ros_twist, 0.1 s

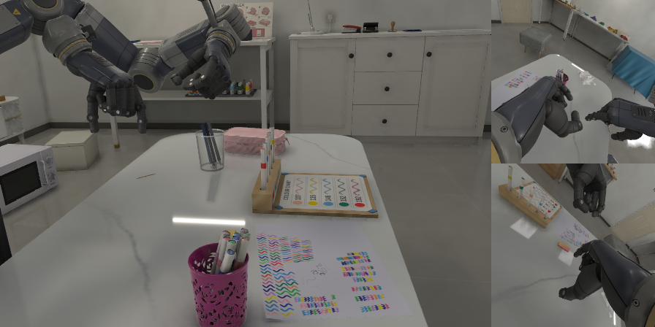R 440 76 224, 2 -6 -100, 93 36 0, 53, tips 15 0 124, 15 95 125, 6 43 75, -10 40 66, -21 39 60. L 529 153 287, -40 -74 -54, -90 43 8, 14, tips 17 -27 107, 17 -67 108, 7 -43 74, -10 -40 66, -22 -39 59. Base. Camera 1043 -444 404, -50 80 -33, 85 52 -3

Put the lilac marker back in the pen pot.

right_twist: {linear: {x: -0.048, y: -0.199, z: -0.012}, angular: {x: 0.03, y: 0.01, z: 0.40}}
right_gripper: {position: 0.038}
right_thumb: {thumb_x: 0.008, thumb_y: 0.050, thumb_z: -0.069}
right_index: {index_x: 0.005, index_y: -0.049, index_z: -0.066}
right_middle: {middle_x: 0.000, middle_y: 0.000, middle_z: 0.000}
right_ring: {ring_x: 0.000, ring_y: 0.000, ring_z: 0.000}
right_little: {little_x: 0.000, little_y: 0.000, little_z: 0.000}
left_twist: {linear: {x: 0.000, y: 0.000, z: 0.000}, angular: {x: 0.00, y: 0.00, z: 0.00}}
left_gripper: {position: 0.014}
left_thumb: {thumb_x: 0.000, thumb_y: 0.000, thumb_z: 0.000}
left_index: {index_x: 0.000, index_y: 0.000, index_z: 0.000}
left_middle: {middle_x: 0.000, middle_y: 0.000, middle_z: 0.000}
left_ring: {ring_x: 0.000, ring_y: 0.000, ring_z: 0.000}
left_little: {little_x: 0.000, little_y: 0.000, little_z: 0.000}
cmd_vel: {linear: {x: 0.000, y: 0.000}, angular: {z: 0.00}}
